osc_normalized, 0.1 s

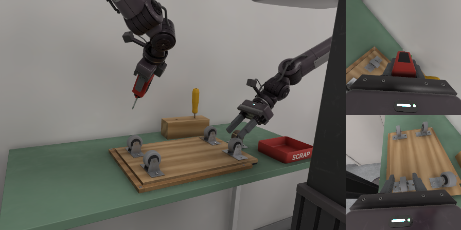R 314 -20 99, -8 75 -66, 100 9 -1, 50. L 443 261 246, 71 7 -71, 58 -63 52, 42. Base. Camera -422 479 371, 91 -34 -25, -34 -94 4

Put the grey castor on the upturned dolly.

[0.043, -0.020, 0.024, -0.055, 0.045, -0.100, 0.10, 0.000, 0.000, 0.000, 0.000, 0.000, 0.000, 0.42, 0.000, 0.000, 0.000]
